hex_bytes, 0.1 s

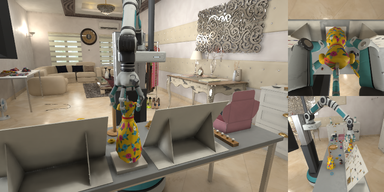R -68 216 683, -1 100 -1, -85 0 53, 85, tips 0 -51 147, 50 -16 147, 30 41 147, -30 41 146, -48 -15 147. Base. Camera 493, 0 24 97, 100 -1 0

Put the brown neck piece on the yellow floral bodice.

8038007B480080080073E800800800800800800800800800800800800800800800800800800
